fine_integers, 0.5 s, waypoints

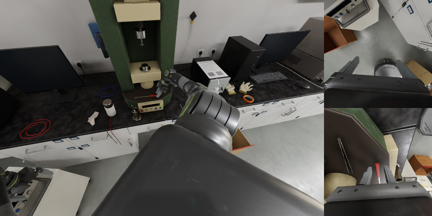R 493 -605 149, 35 30 -89, -64 76 0, 36. L 641 234 122, 0 0 -100, 0 -100 0, 110. Camera 98 -67 786, 34 -53 -78, -84 -55 0
49288,-60511,14905,-9193,25180,2252,3564,64134,23396,12240,-31394,-7,28,11000

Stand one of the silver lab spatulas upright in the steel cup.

49419,-60458,14177,-9128,25208,2238,3564,64102,23396,12239,-31406,-7,15,11000
